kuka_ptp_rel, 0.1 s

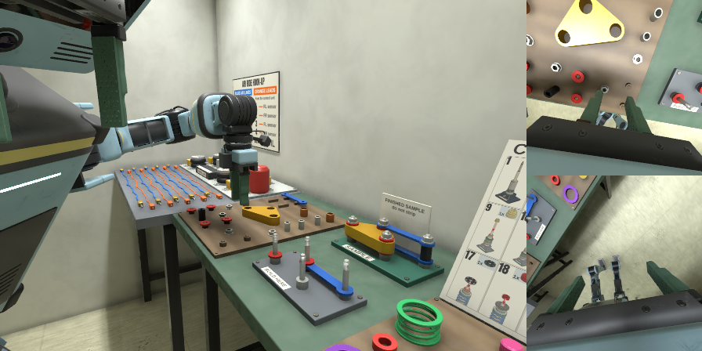R joints 161 39 -82 106 -52 109 -104, 398 -168 311, 0 0 -100, 0 -100 0, 110. L joints 136 74 -88 121 99 -98 82, 429 355 97, 0 0 -100, 55 -83 1, 40. Torso joints 285. Base. Camera 558 -380 317, -9 97 -22, 100 9 -1

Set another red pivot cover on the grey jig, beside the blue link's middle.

L: PTP_REL {A1 -0.49, A2 3.97, A3 0.42, A4 1.12, A5 -0.44, A6 -0.32, A7 -2.88}
